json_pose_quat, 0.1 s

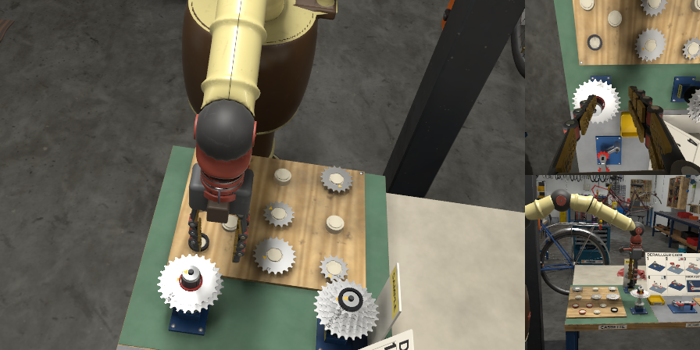R 788 9 187, 1 0 -100, -1 100 0, 56. Base. Camera 1315 48 1023, -64 2 -77, -8 99 10
{"arm": {"position": [0.788, 0.009, 0.187], "rotation": [0.005, -0.004, 1.000, 0.000], "gripper": 0.056}, "base": [0.000, 0.000, 0.000]}

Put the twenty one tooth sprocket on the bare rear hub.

{"arm": {"position": [0.749, 0.054, 0.170], "rotation": [0.000, -0.052, 0.999, 0.001], "gripper": 0.095}}
